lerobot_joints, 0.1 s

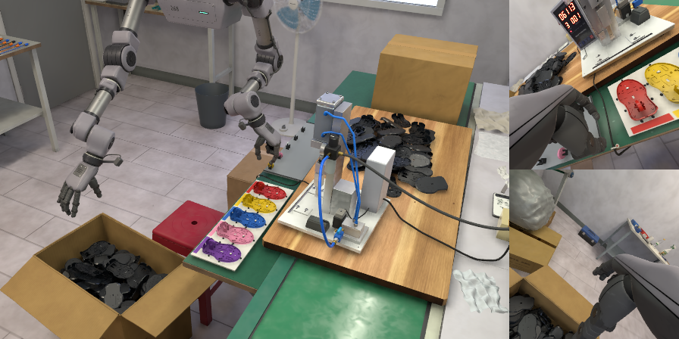R joints 42 -10 24 147 34 -150, 641 -77 51, -1 -11 -99, 100 -9 0, 96, tips 15 -12 123, 26 105 124, 5 106 125, -16 106 122, -40 102 103. L joints -36 -1 115 -29 -87 104, 161 351 90, 0 -15 -99, 20 -97 14, 19, tips 15 -23 124, 23 -70 126, 5 -44 74, -11 -40 66, -27 -38 59. Torso joints 580. Base. Camera 1496 938 963, -76 -36 -53, -44 90 2
{"right_j1.pos": 42.1, "right_j2.pos": -9.7, "right_j3.pos": 23.8, "right_j4.pos": 147.1, "right_j5.pos": 33.8, "right_j6.pos": -150.2, "right_grip.pos": 100, "right_thumb_x.pos": 15.0, "right_thumb_y.pos": -12.1, "right_thumb_z.pos": 123.1, "right_index_x.pos": 25.9, "right_index_y.pos": 105.4, "right_index_z.pos": 124.4, "right_middle_x.pos": 5.0, "right_middle_y.pos": 106.3, "right_middle_z.pos": 125.3, "right_ring_x.pos": -16.1, "right_ring_y.pos": 106.2, "right_ring_z.pos": 121.7, "right_little_x.pos": -39.7, "right_little_y.pos": 102.0, "right_little_z.pos": 103.2, "left_j1.pos": -35.9, "left_j2.pos": -0.8, "left_j3.pos": 115.3, "left_j4.pos": -28.6, "left_j5.pos": -87.2, "left_j6.pos": 103.7, "left_grip.pos": 19, "left_thumb_x.pos": 15.1, "left_thumb_y.pos": -23.1, "left_thumb_z.pos": 124.3, "left_index_x.pos": 22.5, "left_index_y.pos": -69.8, "left_index_z.pos": 125.8, "left_middle_x.pos": 5.0, "left_middle_y.pos": -43.5, "left_middle_z.pos": 74.0, "left_ring_x.pos": -11.3, "left_ring_y.pos": -39.8, "left_ring_z.pos": 65.6, "left_little_x.pos": -27.0, "left_little_y.pos": -37.5, "left_little_z.pos": 59.2, "t1.pos": 580.0, "forward.pos": 0.0, "left.pos": 0.0, "turn_left.pos": 0.0}

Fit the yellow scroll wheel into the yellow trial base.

{"right_j1.pos": 42.2, "right_j2.pos": -9.7, "right_j3.pos": 23.7, "right_j4.pos": 146.9, "right_j5.pos": 33.7, "right_j6.pos": -150.1, "right_grip.pos": 100, "right_thumb_x.pos": 15.0, "right_thumb_y.pos": -12.0, "right_thumb_z.pos": 123.1, "right_index_x.pos": 25.9, "right_index_y.pos": 105.4, "right_index_z.pos": 124.4, "right_middle_x.pos": 5.0, "right_middle_y.pos": 106.3, "right_middle_z.pos": 125.3, "right_ring_x.pos": -16.1, "right_ring_y.pos": 106.2, "right_ring_z.pos": 121.8, "right_little_x.pos": -39.7, "right_little_y.pos": 102.0, "right_little_z.pos": 103.2, "left_j1.pos": -43.8, "left_j2.pos": -2.0, "left_j3.pos": 117.9, "left_j4.pos": -29.8, "left_j5.pos": -82.0, "left_j6.pos": 105.3, "left_grip.pos": 19, "left_thumb_x.pos": 15.4, "left_thumb_y.pos": -22.6, "left_thumb_z.pos": 124.3, "left_index_x.pos": 22.1, "left_index_y.pos": -69.9, "left_index_z.pos": 125.7, "left_middle_x.pos": 5.0, "left_middle_y.pos": -43.1, "left_middle_z.pos": 73.7, "left_ring_x.pos": -11.5, "left_ring_y.pos": -40.0, "left_ring_z.pos": 65.4, "left_little_x.pos": -27.5, "left_little_y.pos": -38.3, "left_little_z.pos": 59.0, "t1.pos": 579.9, "forward.pos": -0.2, "left.pos": 0.0, "turn_left.pos": 0.0}
